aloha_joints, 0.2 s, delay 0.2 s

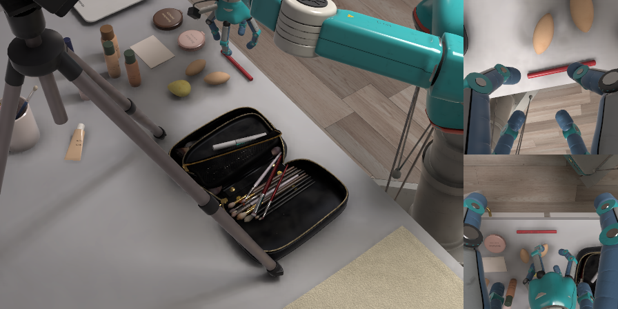R joints 107 39 -73 84 107 -97 -21, 477 -77 248, 0 0 -100, 0 100 0, 126, tips 0 -73 123, 72 0 123, 0 72 123, -72 0 123. L joints 105 21 -91 59 -71 80 45, 544 18 115, 0 0 -100, 98 -21 0, 64, tips 0 43 123, 36 0 124, 0 -34 123, -33 0 123. Torso joints 332. Camera 261 1191 1175, 16 -62 -77, -98 -20 -5
[1.826, 0.360, -1.596, 1.038, -1.247, 1.402, 0.781, 0.50, 0.000, 0.043, 0.123, 0.036, 0.000, 0.124, 0.000, -0.034, 0.123, -0.033, 0.000, 0.123, 1.867, 0.683, -1.267, 1.472, 1.868, -1.693, -0.362, 1.00, 0.000, -0.073, 0.123, 0.072, 0.000, 0.123, 0.000, 0.072, 0.123, -0.072, 0.000, 0.123, 0.332]

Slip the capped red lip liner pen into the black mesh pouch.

[1.761, 0.213, -1.637, 0.859, -1.262, 1.343, 0.971, 0.33, 0.000, 0.033, 0.122, 0.023, 0.000, 0.122, 0.000, -0.022, 0.121, -0.023, 0.000, 0.121, 1.867, 0.684, -1.266, 1.473, 1.868, -1.693, -0.362, 1.00, 0.000, -0.073, 0.123, 0.072, 0.000, 0.123, 0.000, 0.072, 0.123, -0.072, 0.000, 0.123, 0.332]
